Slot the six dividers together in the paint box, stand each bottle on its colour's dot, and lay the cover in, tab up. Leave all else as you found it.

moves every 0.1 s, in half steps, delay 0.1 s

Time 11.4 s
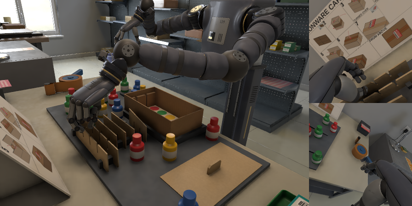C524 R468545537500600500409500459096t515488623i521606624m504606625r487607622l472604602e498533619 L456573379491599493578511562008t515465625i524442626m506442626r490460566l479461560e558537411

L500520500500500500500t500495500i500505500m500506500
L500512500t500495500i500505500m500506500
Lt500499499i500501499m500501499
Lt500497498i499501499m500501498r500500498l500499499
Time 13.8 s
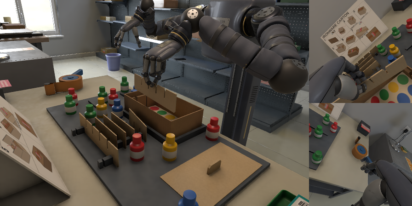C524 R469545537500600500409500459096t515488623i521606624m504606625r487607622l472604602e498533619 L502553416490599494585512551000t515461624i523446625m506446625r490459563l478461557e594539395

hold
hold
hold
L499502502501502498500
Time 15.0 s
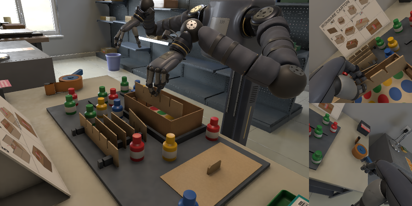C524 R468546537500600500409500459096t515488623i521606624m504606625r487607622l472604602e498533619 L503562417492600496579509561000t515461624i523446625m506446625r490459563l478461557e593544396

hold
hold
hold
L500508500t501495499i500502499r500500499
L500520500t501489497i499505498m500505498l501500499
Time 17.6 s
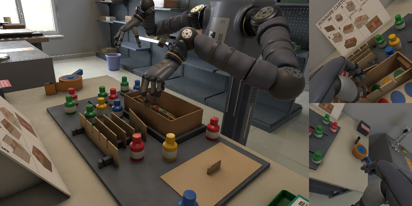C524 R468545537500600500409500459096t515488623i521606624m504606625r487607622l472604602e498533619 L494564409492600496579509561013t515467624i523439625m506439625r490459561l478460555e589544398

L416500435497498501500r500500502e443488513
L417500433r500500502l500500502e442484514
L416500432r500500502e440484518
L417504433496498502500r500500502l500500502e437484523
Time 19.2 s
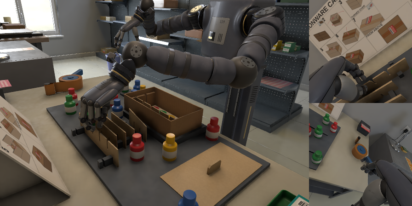C524 R468546537500600500409500459096t515488623i521606624m504606625r487607622l472604602e498533619 L461575383492599493578511562005t515463624i523443625m506443625r490459566l479460559e565541408

Lt500496500i500505500m500505500
L501504503i500505500m500505500
Lt500497499i500501499m500501499r500500499
L500504500r500500498l500500498
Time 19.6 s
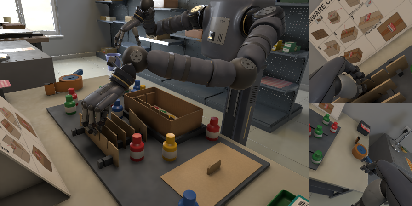C524 R468545537500600500409500459096t515488623i521606624m504606625r487607622l472604602e498533619 L461577383491599493578511562000t515462625i524447626m507447626r490459566l479460559e565542408

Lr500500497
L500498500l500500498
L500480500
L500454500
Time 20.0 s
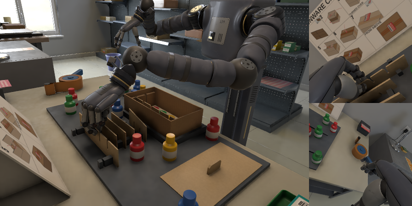C524 R468546537500600500409500459096t515488623i521606624m504606625r487607622l472604602e498533619 L462576383492599493578511562000t515461624i524446625m507446625r490459563l479460557e565541408

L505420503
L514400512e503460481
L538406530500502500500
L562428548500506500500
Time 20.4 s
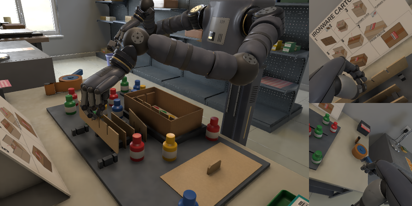C524 R468546537500600500409500459096t515488623i521606624m504606625r487607622l472604602e498533619 L463559385491599493578511562000t515461624i524446625m507446625r490460563l479460557e566535404

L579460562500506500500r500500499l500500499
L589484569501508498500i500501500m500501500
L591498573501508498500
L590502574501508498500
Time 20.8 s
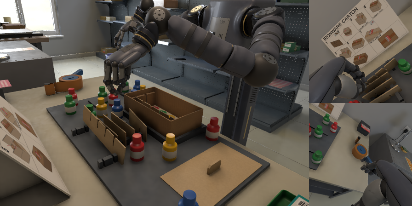C524 R468545537500600500409500459096t515488623i521606624m504606625r487607622l472604602e498533619 L480552398491599493581512558000t515459624i524447625m507447625r490460562l478460556e580538398

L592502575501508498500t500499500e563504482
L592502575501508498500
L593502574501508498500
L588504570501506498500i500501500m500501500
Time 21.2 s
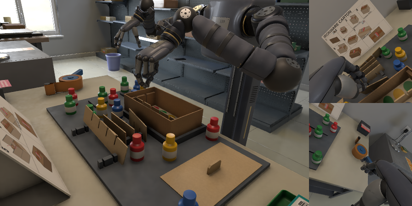C524 R468546537500600500409500459096t515488623i521606624m504606625r487607622l472604602e498533619 L502552416490599493584512552000t515459624i524447625m507447625r490460562l478460556e592538395

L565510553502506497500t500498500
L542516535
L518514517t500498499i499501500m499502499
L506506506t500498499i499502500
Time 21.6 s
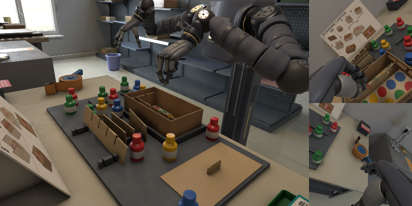C524 R468545537500600500409500459096t515488623i521606624m504606625r487607622l472604602e498533619 L512554424491599494586511550000t515458624i524448625m507448625r490460562l478460556e598539394

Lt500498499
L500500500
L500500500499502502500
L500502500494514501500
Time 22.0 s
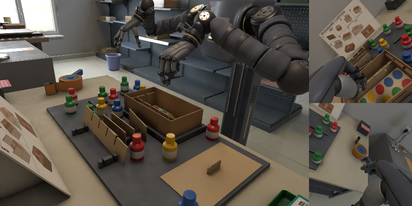C524 R468545537500600500409500459096t515488623i521606624m504606625r487607622l472604602e498533619 L512554424491599494586511550000t515459624i523448626m506448625r490460562l478460556e598539394

L501506503491524499500
L501516503494518498500
L501526503497504501500
L500526500500486500500
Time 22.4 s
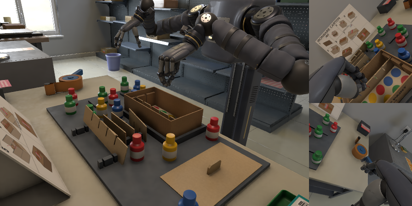C524 R468545537500600500409500459096t515488623i521606624m504606625r487607622l472604602e498533619 L512556424490599491591512539000t515459624i523448626m506448625r490460562l478460556e601539394

L500520500500472500500
L499522502500478500500
L499524502
L502516501
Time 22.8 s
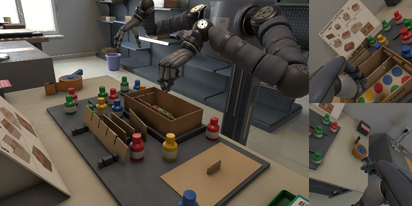C524 R468546537500600500409500459096t515488623i521606624m504606625r487607622l472604602e498533619 L512561425491599490585513551000t515459624i523448626m506449625r490460562l478460556e598543396

hold
hold
L500500500
L497500498
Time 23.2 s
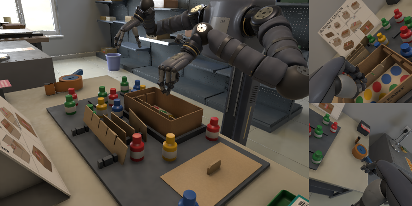C524 R468546537500600500409500459096t515488623i521606624m504606625r487607622l472604602e498533619 L512563425491599490585513551000t515459624i523448626m506449625r490460562l478460556e599543396

L482500488499498502500t500501500i500498500m501498500r500500501l501500501
L461500476499496504500t500507500i501492500m501492500r500500502l500500502e483498501
L432500462502494508500t500510500i502487501m500489500l500501503
L412500448501494513500t500509500i500491500r500500502
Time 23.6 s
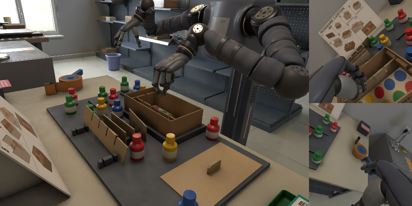C524 R469545537500600500409500459096t515488623i521606624m504606625r487607622l472604602e498533619 L504563420489599490583515554008t515464624i524441626m506441625r491460564l479461558e595543396

L402500445501492513500m500495501r500500502l500500502
L402500442501492513500
L399500442500492514500
L400502441500492514500e445500518
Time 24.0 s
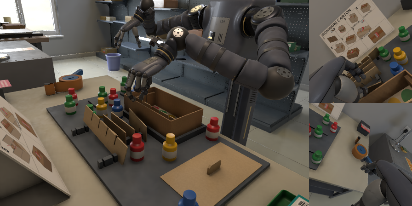C524 R468545537500600500409500459096t515488623i521606624m504606625r487607622l472604602e498533619 L483563408481598490578521558017t515469624i523437625m506437626r491460566l478461560e584546400

L401500443500492514500
L405500444500492514500
L423500456499494512500
L446500469499496509500
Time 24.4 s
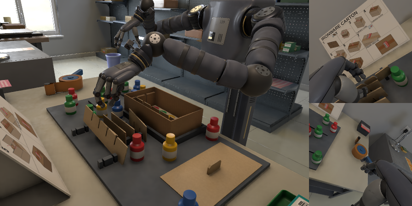C524 R468546537500600500409500459096t515488623i521606624m504606625r487607622l472604602e498533619 L462563396473596489573528563017t515469624i523437625m506436626r491460566l478461560e572545405

L472498484
hold
hold
hold
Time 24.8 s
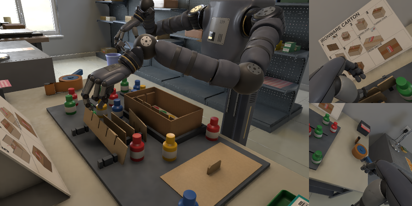C524 R468545537500600500409500459096t515488623i521606624m504606625r487607622l472604602e498533619 L460563394471595488572529563017t515469624i523437625m506436626r491460566l478461560e569545406

L500518500
L502536501
L502536501
L498522499
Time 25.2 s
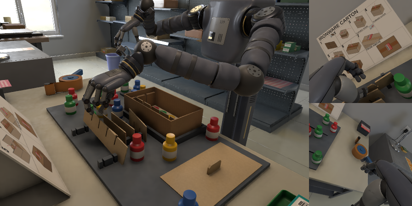C524 R468546537500600500409500459096t515488623i521606624m504606625r487607622l472604602e498533619 L460569395471595488572529563017t515469624i523437625m506436626r491460566l478461560e570547407

L497518498
L496518499
L496512499
hold
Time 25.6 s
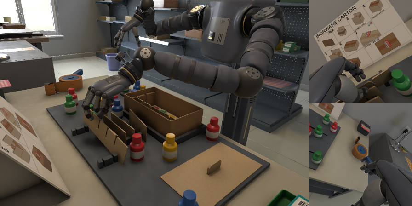C524 R468546537500600500409500459096t515488623i521606624m504606625r487607622l472604602e498533619 L459572394471595488572529563017t515469624i523437625m506436626r491460566l478461560e570548408

hold
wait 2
L503500502t500497501i500504500m500505500
L507502504t500496501i500505500m500506500
Lt500495500i500505500m500506500
